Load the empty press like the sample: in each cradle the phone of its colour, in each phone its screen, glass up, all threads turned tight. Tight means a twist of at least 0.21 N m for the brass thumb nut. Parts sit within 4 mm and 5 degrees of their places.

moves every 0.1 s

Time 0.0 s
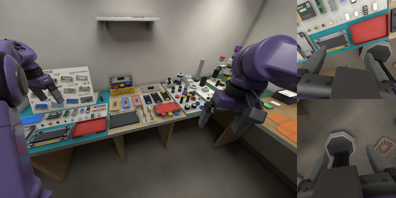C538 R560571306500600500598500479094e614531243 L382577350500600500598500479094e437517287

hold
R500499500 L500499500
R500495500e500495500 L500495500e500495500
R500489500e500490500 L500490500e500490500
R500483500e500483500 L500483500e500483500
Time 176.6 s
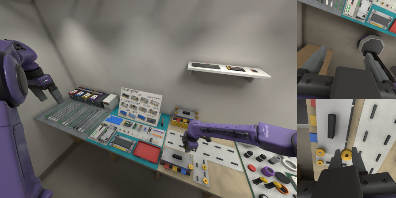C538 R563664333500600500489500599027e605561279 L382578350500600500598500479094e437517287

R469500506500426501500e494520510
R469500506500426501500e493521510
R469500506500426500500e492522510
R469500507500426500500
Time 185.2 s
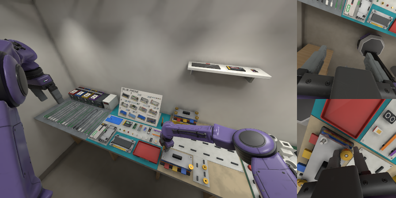C538 R531676340500600500452500588034e585578292 L382577350500600500598500479094e437517287

R501500500500421500500e510516496
R500499499500421500500
R500499500500425500500e508515496
R500500500500446500500
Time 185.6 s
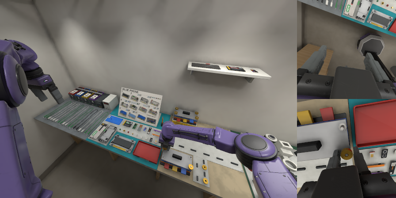C538 R531676340500600499402500521034e588583291 L382578350500600500598500479094e437517287

R500500500500470500500
hold
R500500500
hold
hold
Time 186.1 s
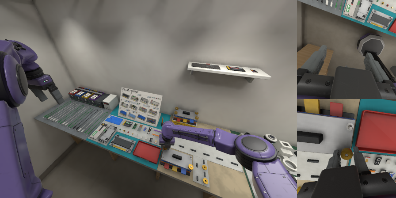C538 R531676340500600499400500504034e588585291 L382578350500600500598500479094e437517287

R500500500500524500483
R500500500500549500500e496491502
R500500500500569501500
R500500500500576500500e495486502
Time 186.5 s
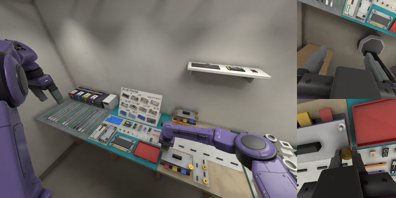C538 R531676340500600499410500543026e587583292 L382578350500600500598500479094e437517287

R500500500500578500500
R499500500500579500500e491485503
R499500500500579500500
R499500500500579500500e489485503
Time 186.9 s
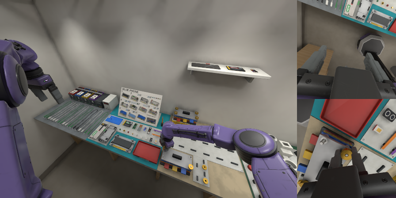C538 R531676340500600500476500597026e584577293 L382577350500600500598500479094e437517287

R499500500500579500500
R499500500500579500500
R499500500500579500500e485482502
R499500501500579500500
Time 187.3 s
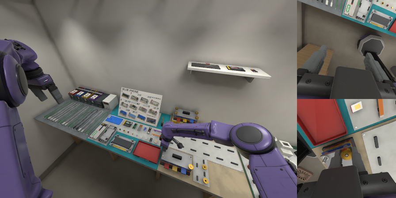C538 R531676340500600500550500586026e580571293 L382577350500600500598500479094e437517287

R499500501500579500500
R500500501500579500500e479482501
R500500501500579500500
R500500501500580500500e477484500
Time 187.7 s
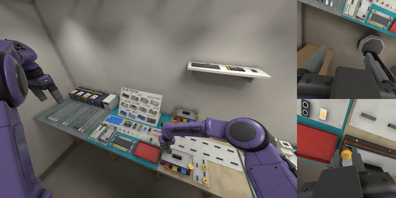C538 R531676340500600500600500505026e574565294 L382577350500600500598500479094e437517287

R500500501500580500500
R500500501500579500500
R500500501500579500500e473487498
R500500501500579500500
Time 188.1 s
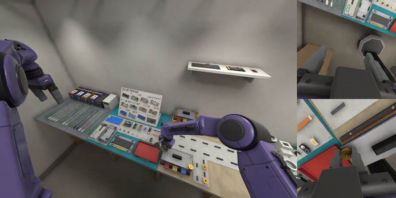C538 R531676340500600500567500425026e565560293 L382578350500600500598500479094e437517287

R500500501500579500500
R500500501500579500500e472491496
R500500500500579499500
R500500500500575499510
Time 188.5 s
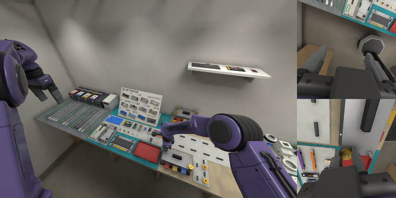C538 R531676340500600500495500400026e556557292 L382578350500600500598500479094e437517287

R500500500500554499508
R500499501500526500500e493498498
R500500500500487500500
R501500500500455500500
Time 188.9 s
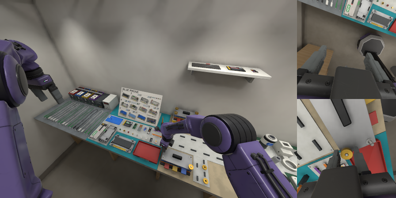C538 R531676340500600500443500418034e552556291 L382578350500600500598500479094e437517287

R501500499500433500500e525506505
R500500500500424500500
R500500500500422500500
R500500500500421500500e530511504
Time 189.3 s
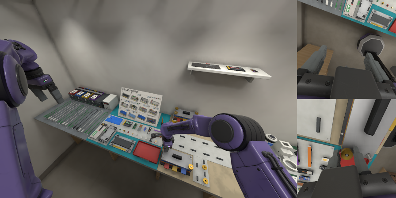C538 R531676340500600500521500402034e560558293 L382578350500600500598500479094e437517287

R500500500500421500500
R500500500500421500500
R500500500500421500500e528516502
R500500500500421500500
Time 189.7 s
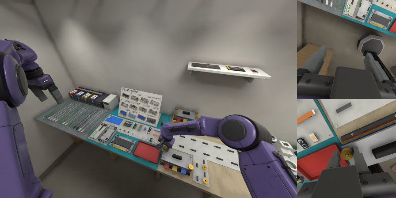C538 R531676340500600500589500454034e569563294 L382578350500600500598500479094e437517287

R500500500500421500500
R501500501500422500500e524518499
R501500500500422500500
R500500500500422500500
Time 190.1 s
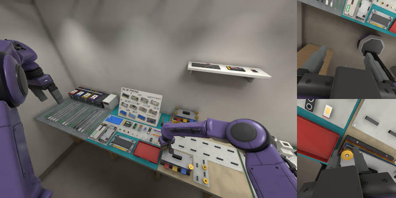C538 R531676340500600500592500540034e577568294 L382578350500600500598500479094e437517287

R500500500500421500500e519519498
R500500500500421500500
R500500500500421500500e518522497
R500500500500421500500
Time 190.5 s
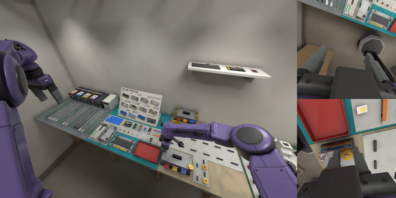C538 R531676340500600500538500593034e582574293 L382578350500600500598500479094e437517287

R500500500500421500500
R500500500500421500500e511518496
R500500500500421500500
R500500500500421500500
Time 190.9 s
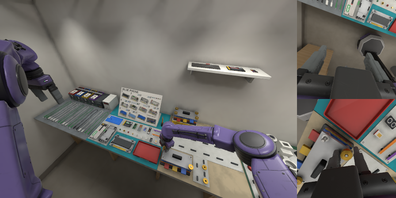C538 R531676340500600500452500588034e586580292 L382578350500600500598500479094e437517287

R501500500500421500500e507514497
R501500500500425500500
R501500500500446500500
R500500500500469501500
